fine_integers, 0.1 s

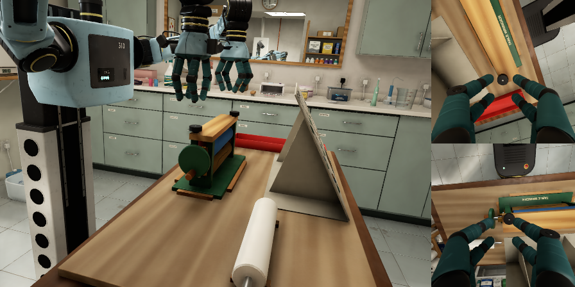R 429 -146 258, 0 0 -100, 6 100 0, 30, tips 19 -23 131, 19 24 131, -19 24 131, -19 -23 131. L 466 112 259, 0 0 -100, -91 41 -1, 30, tips 19 23 131, 19 -23 131, -19 -23 131, -19 23 131. Base. Camera 666 -779 340, -25 93 -28, 96 28 6
42916,-14581,25797,-902,-31365,58,2991,1858,-2260,13121,1857,2350,13130,-1857,2350,13130,-1857,-2349,13129,46552,11205,25933,-17008,26379,-70,2992,1857,2316,13099,1857,-2296,13124,-1857,-2299,13124,-1857,2303,13121,0,0,0

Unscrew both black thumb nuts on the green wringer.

43648,-13053,24145,-893,-31407,-36,3037,1858,-2302,13130,1857,2309,13138,-1857,2308,13138,-1857,-2309,13138,47381,12821,24873,-13054,28563,-72,3039,1857,2327,13098,1857,-2332,13131,-1857,-2332,13131,-1857,2338,13128,2,0,0
